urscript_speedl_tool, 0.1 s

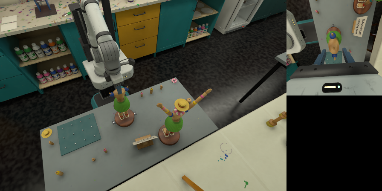R -127 585 460, 1 100 0, 44 -1 -90, 55. Base. Camera 1662, 1 82 57, 100 -1 0

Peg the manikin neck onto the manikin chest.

speedl(in_tool([-0.178, 0.057, -0.044, 0.00, 0.00, 0.00]), a=5)
rq_move(128)
set_base([0.000, 0.000, 0.00])
